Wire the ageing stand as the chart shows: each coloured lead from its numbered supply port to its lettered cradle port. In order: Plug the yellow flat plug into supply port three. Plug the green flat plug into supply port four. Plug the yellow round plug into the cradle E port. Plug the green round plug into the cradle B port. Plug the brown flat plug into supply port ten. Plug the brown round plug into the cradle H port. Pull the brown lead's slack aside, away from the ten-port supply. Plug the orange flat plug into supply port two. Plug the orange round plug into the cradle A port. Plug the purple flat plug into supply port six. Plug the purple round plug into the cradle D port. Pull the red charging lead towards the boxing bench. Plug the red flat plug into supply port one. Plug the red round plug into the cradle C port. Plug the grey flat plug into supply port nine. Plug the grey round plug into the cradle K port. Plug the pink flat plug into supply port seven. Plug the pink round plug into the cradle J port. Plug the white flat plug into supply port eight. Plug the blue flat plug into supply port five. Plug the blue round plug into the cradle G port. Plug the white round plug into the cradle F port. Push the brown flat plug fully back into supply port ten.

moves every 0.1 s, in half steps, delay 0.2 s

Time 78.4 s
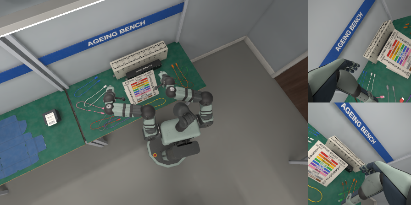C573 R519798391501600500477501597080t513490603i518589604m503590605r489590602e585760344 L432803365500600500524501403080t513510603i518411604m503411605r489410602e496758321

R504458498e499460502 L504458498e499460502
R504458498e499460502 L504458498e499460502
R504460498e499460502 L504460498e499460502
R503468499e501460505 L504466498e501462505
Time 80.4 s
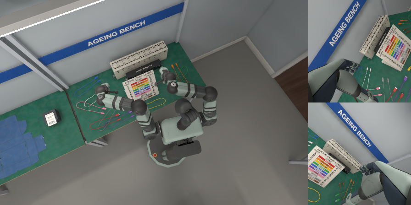C573 R519784391501600500477501597080t513490603i518589604m503590605r489590602e586744345 L422809370508597478522477405080t513510603i518411604m503411605r489410602e480747325

L489580526478498478500e416540508
L498572522481498474500e418546504
L505562519484496472500e421552499
L510550515486492468500e426556495
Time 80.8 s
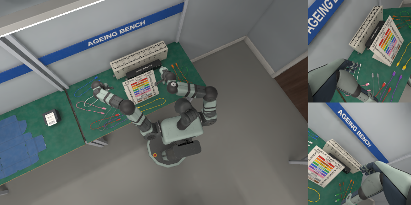C573 R519784391501600500477501597080t513490603i518589604m503590605r489590602e586744345 L419825375523590463517459410080t513510603i518411604m503411605r489410602e466753326

L514536511490490466500e432556492
L517524506494490464500e441554490
L518512501497490466500e449550488
L515504498498490468500
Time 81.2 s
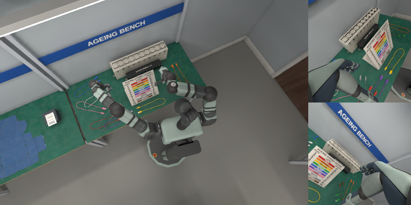C573 R519784391501600500477501597080t513490603i518589604m503590605r489590602e586744344 L421835379547577457510447416080t513510603i518411604m503411605r489410602e450764324

L511498497498490473500
L509496496499492478500
L507496497501494487500
L505496496501498494500
